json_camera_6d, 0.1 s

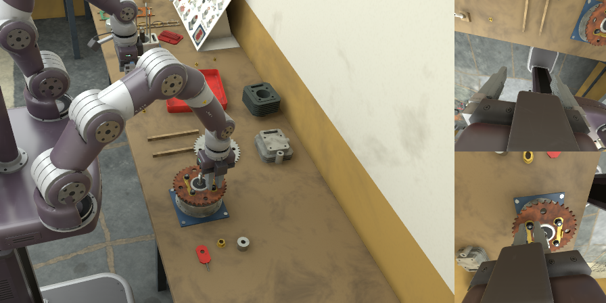R -39 90 1466, -9 72 69, -92 21 -34, 18. L -288 -213 1478, -8 71 69, 32 68 -66, 94. Base. Camera 1199, 9 -72 -69
{"right": {"position": [-0.039, 0.090, 1.466], "rotation": [0.387, 0.666, -0.638, -0.918, 0.212, -0.335], "gripper": 0.018}, "left": {"position": [-0.288, -0.213, 1.478], "rotation": [0.943, -0.170, 0.285, 0.322, 0.678, -0.661], "gripper": 0.094}, "base": [0.000, 0.000, 0.000]}

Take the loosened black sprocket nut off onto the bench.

{"right": {"position": [-0.039, 0.092, 1.468], "rotation": [0.189, 0.695, -0.693, -0.978, 0.071, -0.196], "gripper": 0.018}, "left": {"position": [-0.287, -0.213, 1.478], "rotation": [0.943, -0.171, 0.284, 0.322, 0.678, -0.661], "gripper": 0.094}, "base": [0.000, 0.000, 0.000]}
